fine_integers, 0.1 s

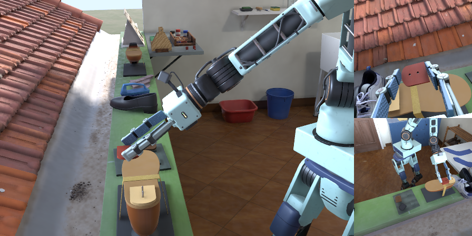R 637 -112 210, 77 -27 -58, -33 -94 0, 61. Base. Camera 896 632 609, -42 -82 -39, -88 47 -2
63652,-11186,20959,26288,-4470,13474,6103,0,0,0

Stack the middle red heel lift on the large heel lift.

64278,-5900,19959,26349,-4562,13391,5180,-1,-1,0
